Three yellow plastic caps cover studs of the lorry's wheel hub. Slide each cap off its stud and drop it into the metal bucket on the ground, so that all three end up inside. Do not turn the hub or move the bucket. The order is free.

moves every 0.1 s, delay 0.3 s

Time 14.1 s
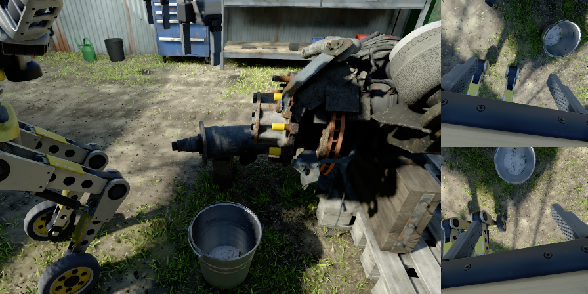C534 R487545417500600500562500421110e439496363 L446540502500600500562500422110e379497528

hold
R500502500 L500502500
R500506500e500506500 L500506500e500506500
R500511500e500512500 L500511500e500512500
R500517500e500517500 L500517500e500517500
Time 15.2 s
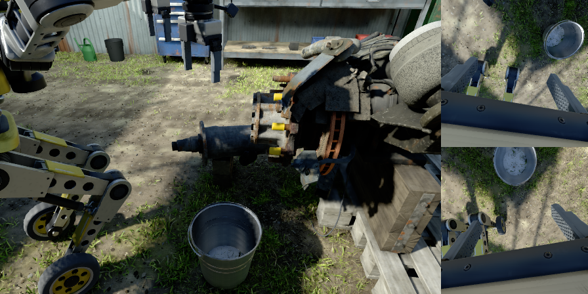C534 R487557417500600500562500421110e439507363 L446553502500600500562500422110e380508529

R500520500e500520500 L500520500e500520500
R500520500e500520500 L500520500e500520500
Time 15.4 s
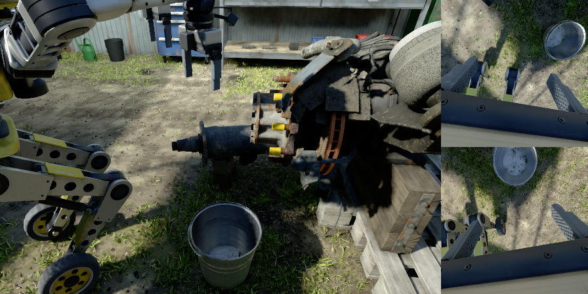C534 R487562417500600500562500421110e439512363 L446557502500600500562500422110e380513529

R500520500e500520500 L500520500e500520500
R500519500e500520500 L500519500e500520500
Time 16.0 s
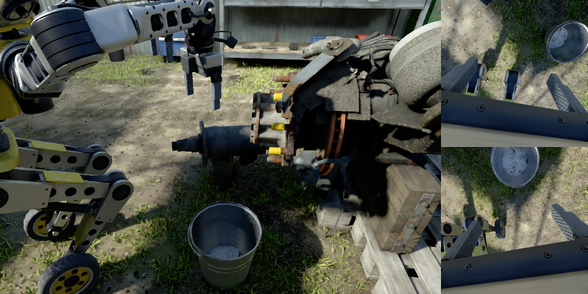C534 R487574417500600500562500421110e439524363 L446570502500600500562500422110e380526529

R500520500e500520500 L500520500e500520500
R500521500e500520500 L500520500e500520500
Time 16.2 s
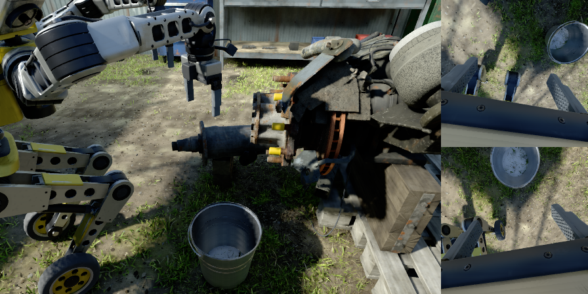C534 R487579417500600500562500421110e439529363 L446574502500600500562500422110e380530529

R500520500e500520500 L500520500e500520500
R500519500e500520500 L500520500e500520500
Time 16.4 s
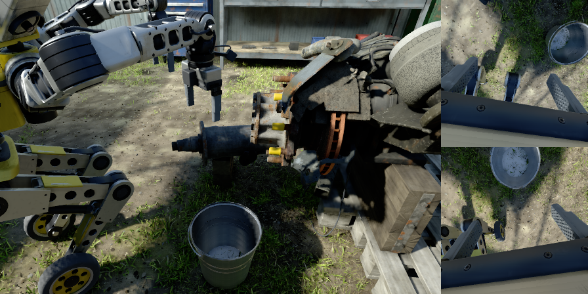C534 R487583417500600500562500421110e439533363 L446579502500600500562500422110e379534529

R500518500e500519501 L500518500e500519499
R500514500e499518501 L500514500e500518498
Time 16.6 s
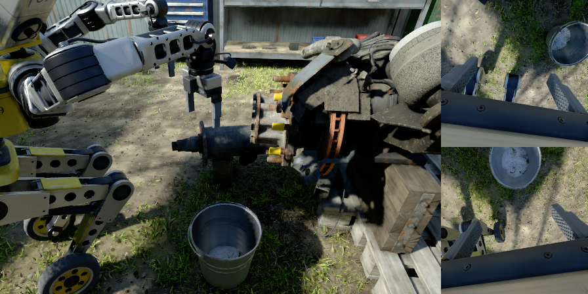C534 R487587417500600500562500421110e439537363 L446583502500600500562500422110e380538529

R500509500e499512501 L500509500e500512498
hold
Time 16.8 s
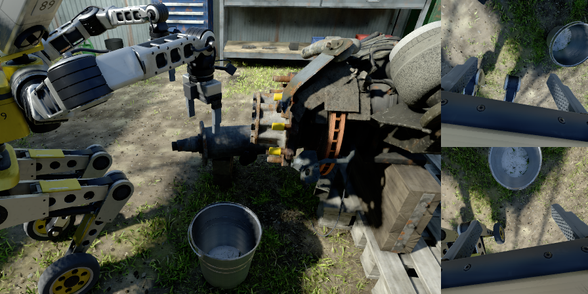C534 R487591417500600500562500421110e439542363 L446587502500600500562500422110e379543529

hold
hold
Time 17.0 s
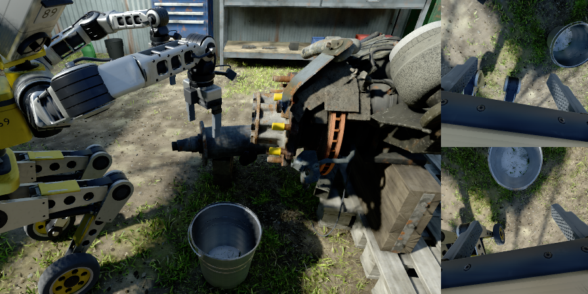C534 R487594417500600500562500421110e439545363 L446589502500600500562500422110e379546528

L500501500
hold
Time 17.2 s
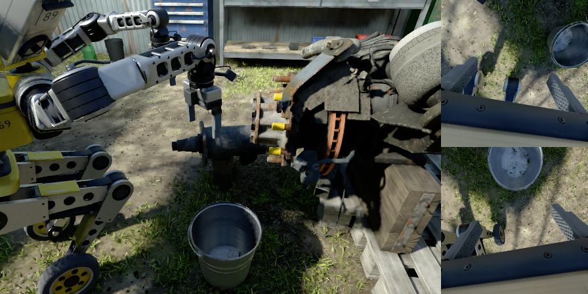C534 R487593417500600500562500421110e439544363 L446589502500600500562500422110e379545528

R501501500501501500460
R506504500504504498460
R510508501508507496465
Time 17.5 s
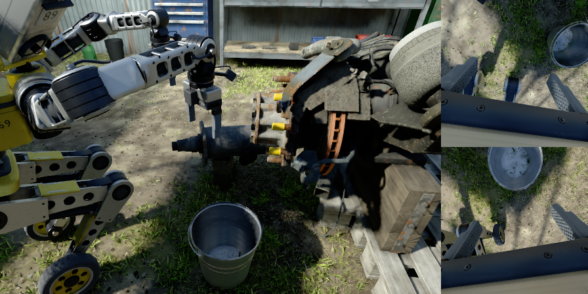C534 R487594417500600500562500421110e439544363 L446589502500600500562500422110e379545528

R512512504511510495500
R513514507513511495500
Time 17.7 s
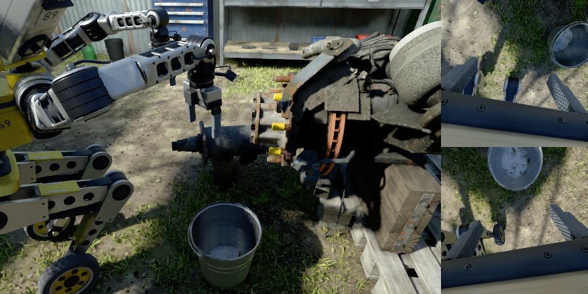C534 R487594417500600501561501421075e439546363 L446589502500600500562500422110e379545528

R512515512514512494500
R510514515514512494500
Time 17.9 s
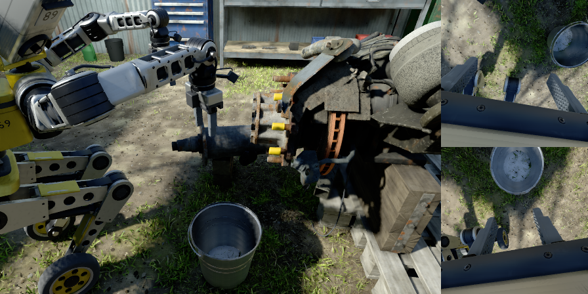C534 R490596417504600508556504417055e439550360 L446589502500600500562500422110e379545528

R509513517514512494500
R509511518514512494500
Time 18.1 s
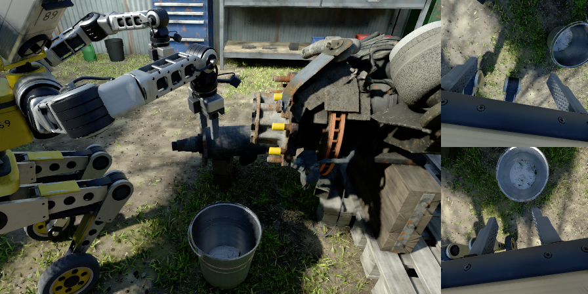C534 R493599419508598517549511413055e438555357 L446589502500600500562500422110e379545528

R510510519514512494500
R511509519514512494500
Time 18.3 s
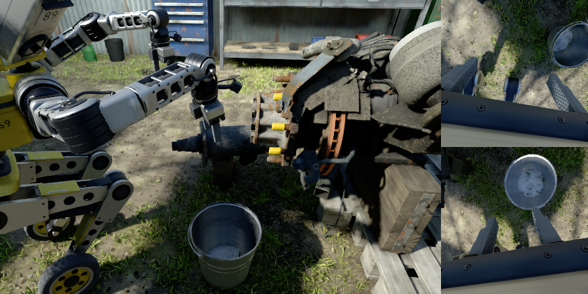C534 R495602422515595526541518411055e438562355 L446589502500600500562500422110e379545528

R512509518514512494500
R512508518514512494500
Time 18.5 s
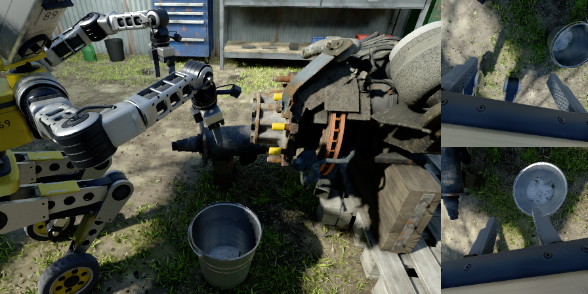C534 R496604426521592534534526410055e438568353 L446589502500600500562500422110e379545528

R513506517513512494500
R515505516513513494500
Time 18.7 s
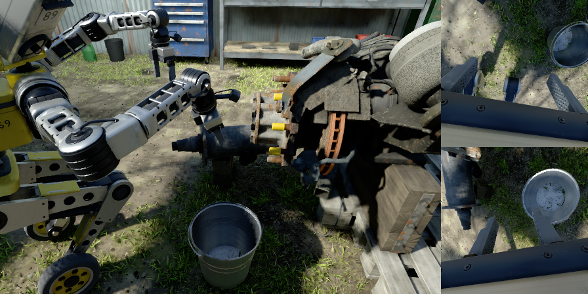C534 R499606430528587541527534410055e439576353 L446589502500600500562500422110e379545528

R516505516514513494500
R517506515514512494500
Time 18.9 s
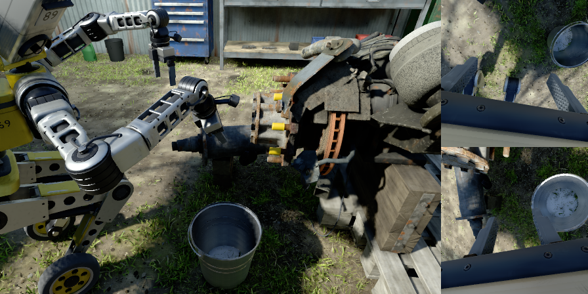C534 R501608434536581547521542412055e439582353 L446589502500600500562500422110e379545528

R518504514514512494500
R518503513514512494500
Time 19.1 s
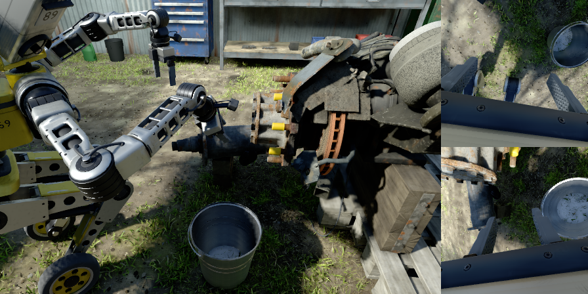C534 R505609437544574550514549414055e439586354 L446589502500600500562500422110e379545528

R519502512514512493500
R520502511514512493500
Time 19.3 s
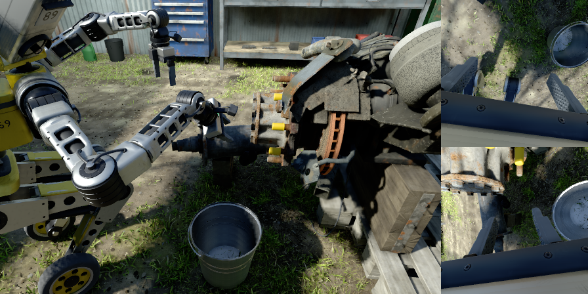C534 R508610440552567553509557419055e439590354 L446589502500600500562500422110e379545528

R520502510514512494500
R520502509514512494500
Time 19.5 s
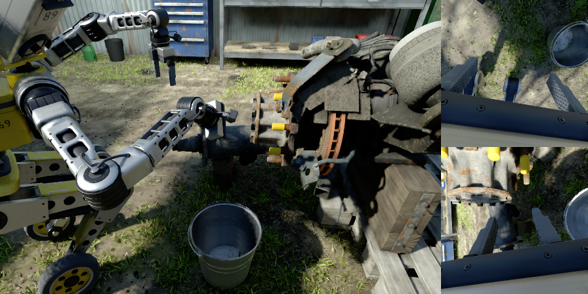C534 R512611443559559555505565424055e439595356 L446589502500600500562500422110e379545528

R521501508513513494500
R521500507513513494500
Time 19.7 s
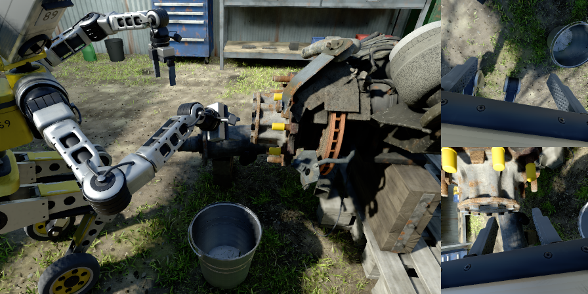C534 R517611446567550555502573431055e439603360 L446589502500600500562500422110e379545528

R522500505514512494500
R521500504514512493500
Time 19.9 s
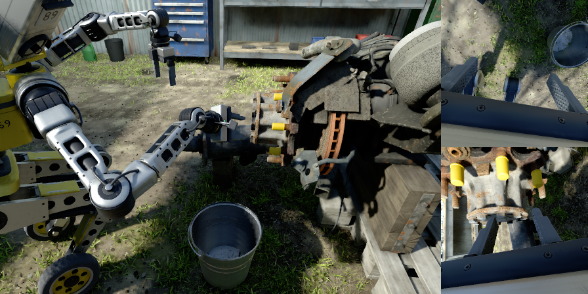C534 R521612448574542553499579439055e439611365 L446589502500600500562500422110e379545528

R520500504513512494500
R518500504512511495500
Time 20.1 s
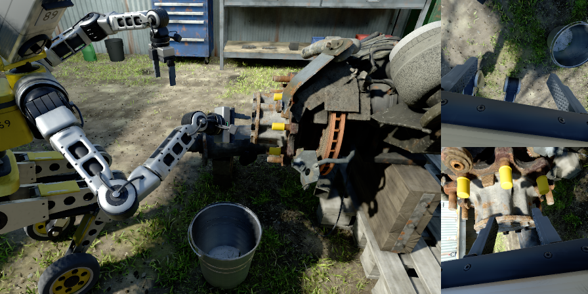C534 R525612449580534550497585448055e438619371 L446589502500600500562500422110e379545528

R515500503510509495500
R511500501507507496500e497513521
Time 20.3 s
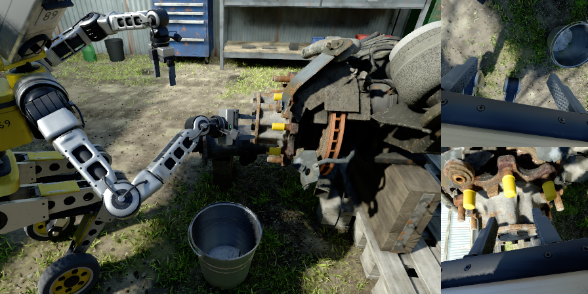C534 R530612450585525546497590457055e436626378 L446589502500600500562500422110e379545528

R506499500e499505510
Re500501503
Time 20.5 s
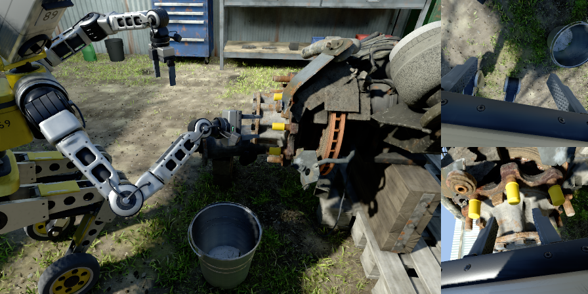C534 R534612451589518541497594465055e435631385 L446589502500600500562500422110e379545528

hold
hold
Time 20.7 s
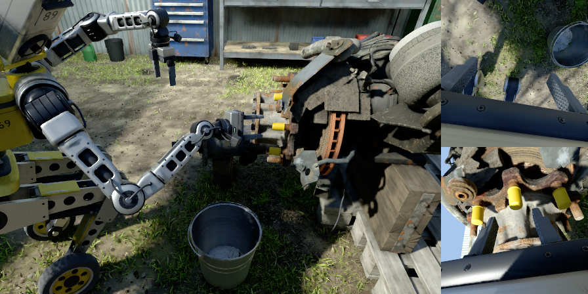C534 R536612451592514538498595469055e435632388 L446589502500600500562500422110e379546528

R510502503500501500500
R520505507500502500500
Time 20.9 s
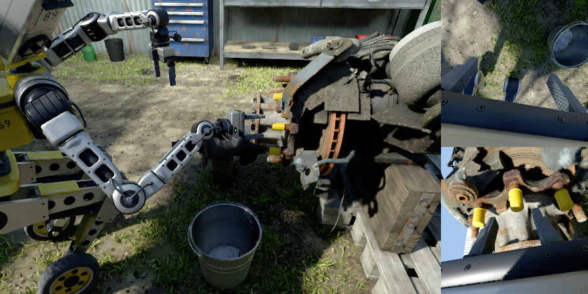C534 R536612451592514538498595469055e435632388 L446589502500600500562500422110e379546528

R527506508500503500500
R528505507499502500500
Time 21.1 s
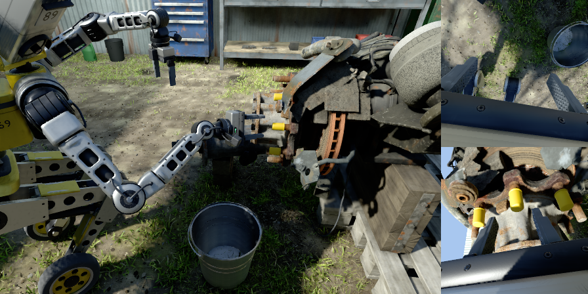C534 R537612452592514537498595469055e436632389 L446589502500600500562500422110e379546528

R526505506
R522504505
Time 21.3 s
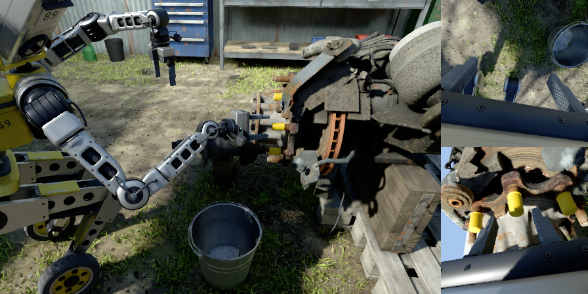C534 R543613454593514535497595469055e438631394 L446589502500600500562500422110e379546528

R516503504
R511501502
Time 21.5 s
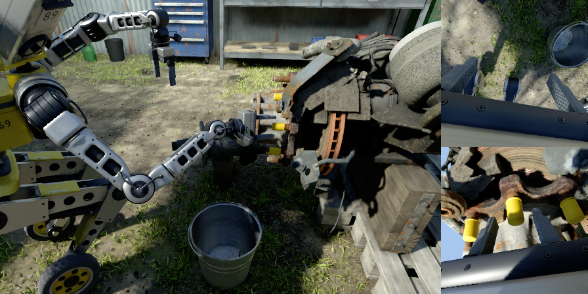C534 R549614455593515534497595469055e441629398 L446589502500600500562500422110e379546528

R506501501
R502500500
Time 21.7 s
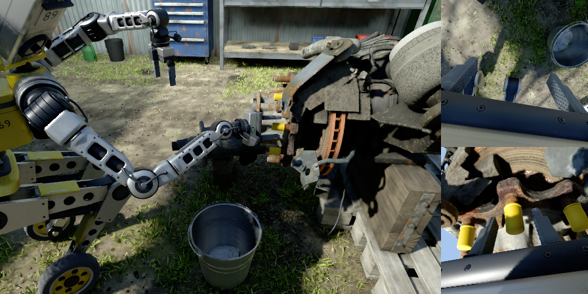C534 R552615456593514534497595469055e443627400 L446589502500600500562500422110e379546528

hold
hold
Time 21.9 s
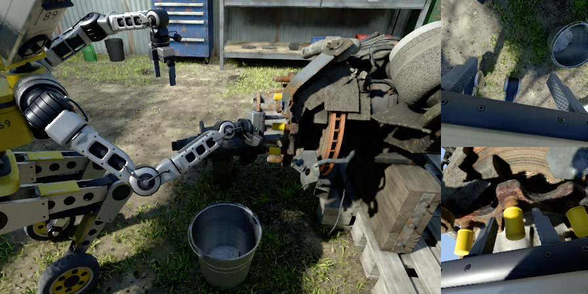C534 R554615456593515534497595469055e444627401 L446589502500600500562500422110e379546528

R500500500500501500460
R500500500500501500460
R500500500500500500460
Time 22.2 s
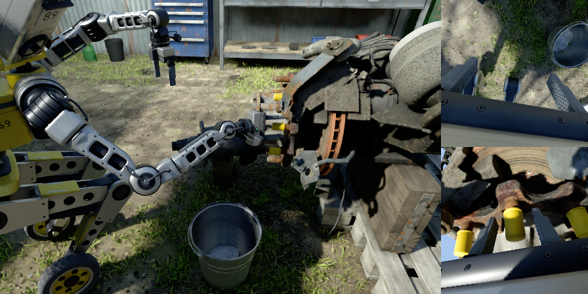C534 R554615456593515535497595469055e444627401 L446589502500600500562500422110e379546528

R500500500500500500474
hold
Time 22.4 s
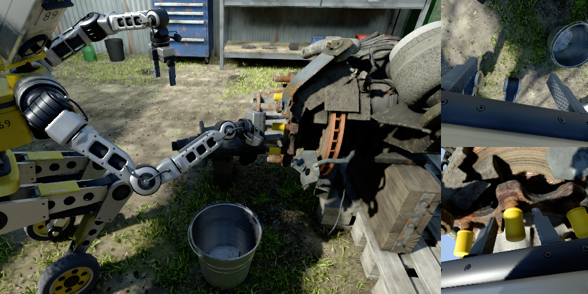C534 R554615456593515534496595469038e444627401 L446589502500600500562500422110e379546528

hold
R498500500e500499495
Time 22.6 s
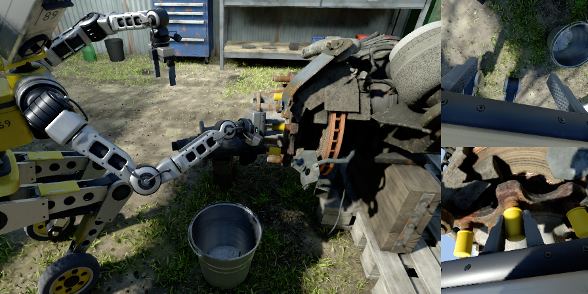C534 R554615456593515534496595469026e444627401 L446589502500600500562500422110e379546528

R495500501e498501495
R491500501
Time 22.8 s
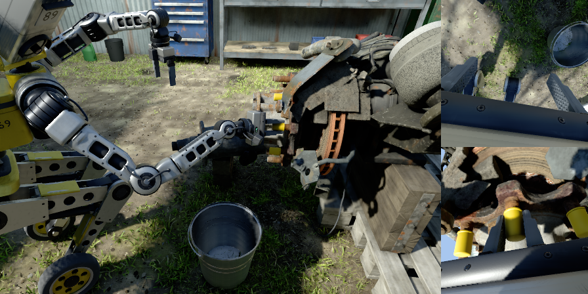C534 R554615456593515534496595469026e444627401 L446589502500600500562500422110e379546528

R487500501
R487501501
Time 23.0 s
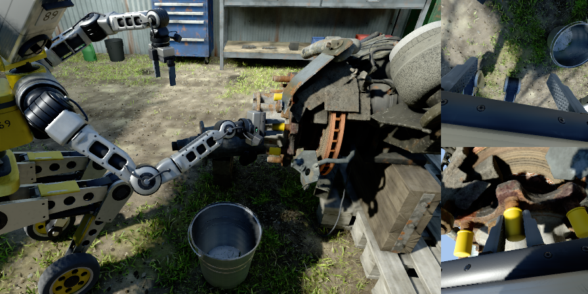C534 R554615456593515534496595469026e444626400 L446589502500600500562500422110e379546528

R485500502
R482500503
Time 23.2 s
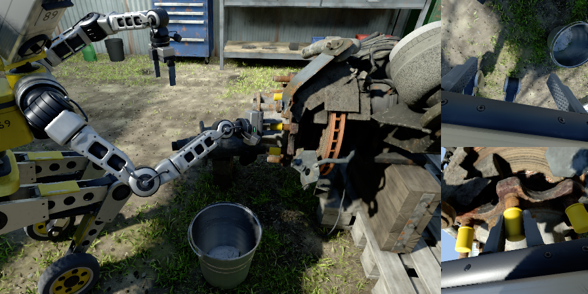C534 R551615457593515534496595469026e442628400 L446589502500600500562500422110e379546528

R479500503
R480501501500500501500
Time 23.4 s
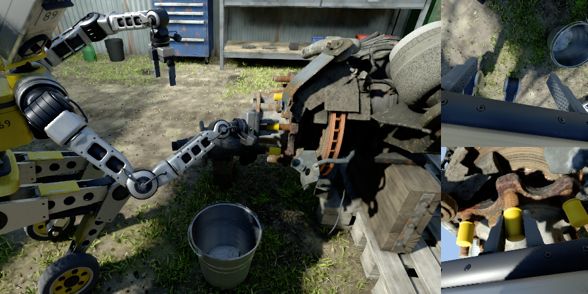C534 R548615457593515534496595469026e441630399 L446589502500600500562500422110e379546528

R484503499500500502500
R484510494499500505500
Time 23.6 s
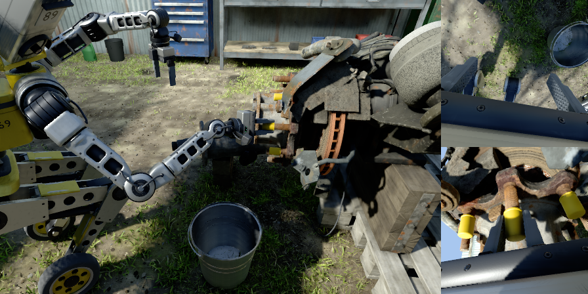C534 R543615458593515534496595469026e438632398 L446589502500600500562500422110e379546528

R480520488497500508500
R476530482496500510500e486503473
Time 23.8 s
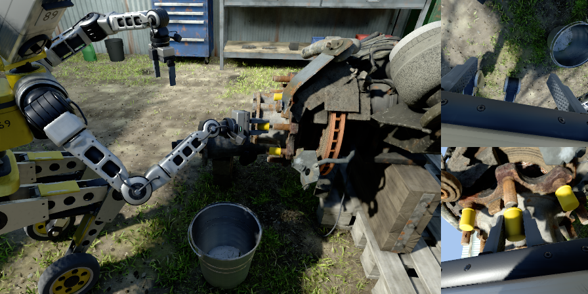C534 R539616457593516534495595469026e436633397 L446589502500600500562500422110e379546528

R475539478496500512500
R476545476495500514500
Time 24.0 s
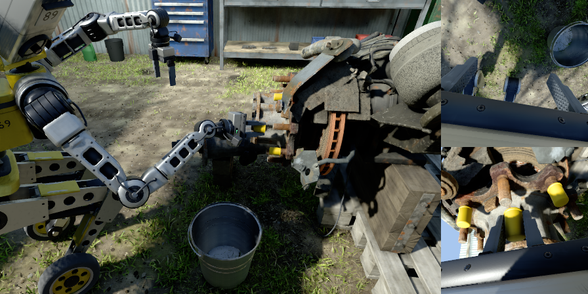C534 R535619455592522533490594467026e434635394 L446589502500600500562500422110e379546528

R477548477495500514500
R478549477495500514500
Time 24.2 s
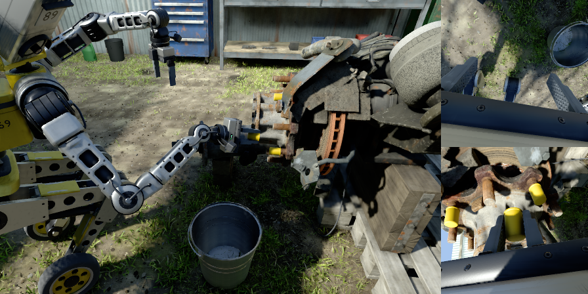C534 R530627450590530533482592464026e430635387 L446589502500600500562500422110e379546528

R480550477495500514500e485498478
R481550478495500514500e488496480
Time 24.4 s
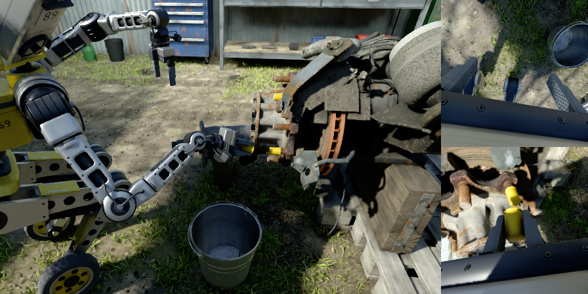C534 R525638445586541531473588460026e426636382 L446589502500600500562500422110e379546528

R482551479495500514500e490496484
R483552480495500514500
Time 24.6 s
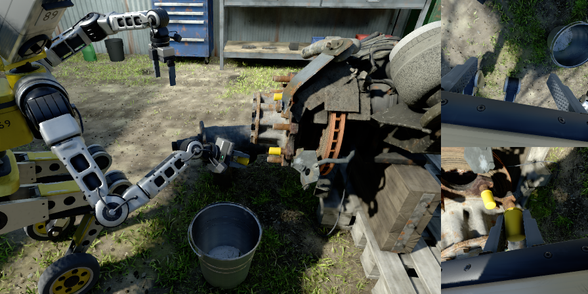C534 R520648440581550530464583457026e423636377 L446589502500600500562500422110e379546528

R484552481495500514500
R485553483495500514500
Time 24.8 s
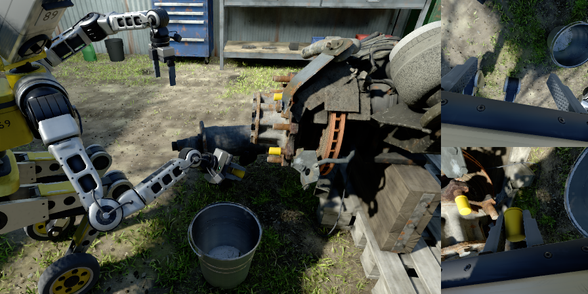C534 R516659435576559528456577454026e421635374 L446589502500600500562500422110e379545528

R487553484495500513500
R489552487495500513500e504500503
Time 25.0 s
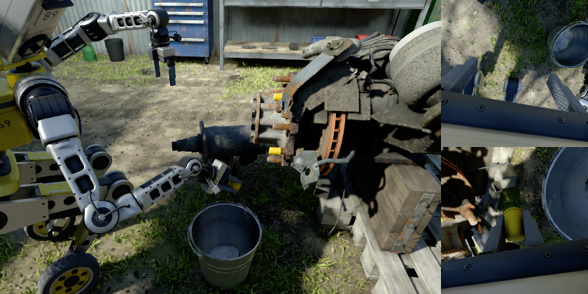C534 R513670431569568525448571452026e419635372 L446589502500600500562500422110e379545528

R491550490496500513500
R493544492496500511500
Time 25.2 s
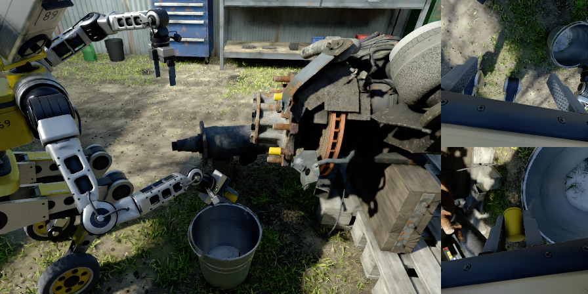C534 R510682428562575522442563449026e418635372 L446589502500600500562500422110e379545528

R495535496497500509500
R498522499498500506500
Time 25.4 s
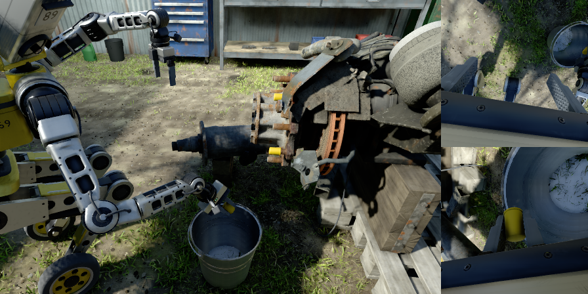C534 R508692425555581520436556447026e420635374 L446589502500600500562500422110e379546528

R499510500
hold
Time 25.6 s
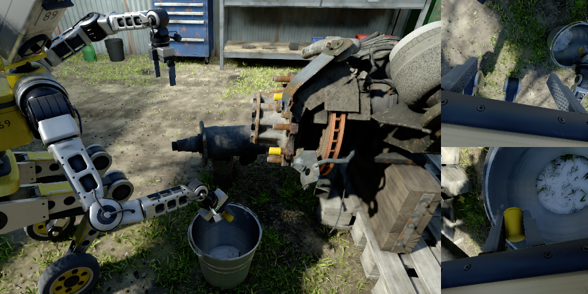C534 R507700424549585518432550446026e421636376 L446589502500600500562500422110e379546528

hold
hold
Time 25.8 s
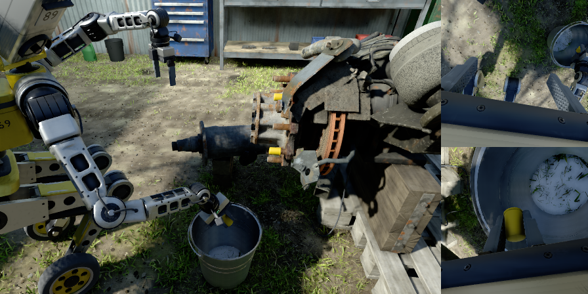C534 R507703424547587517431548445026e422636378 L446589502500600500562500422110e379545528

R500500500500500500529
hold
hold
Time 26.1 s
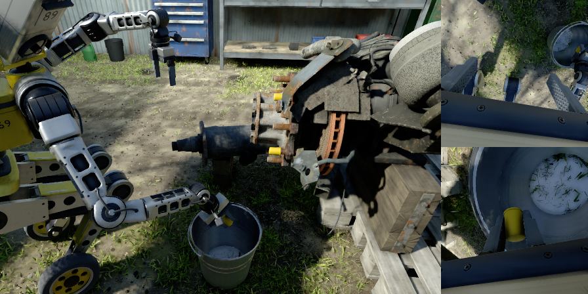C534 R507703424547587517431548445026e422636378 L446589502500600500562500422110e379546528

hold
R501492500499499498500
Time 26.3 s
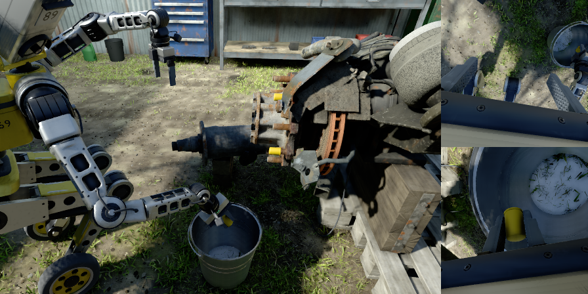C534 R507703424547587517431548445055e422636378 L446589502500600500562500422110e379546528

R502478500498499495500
R503464502497499491500
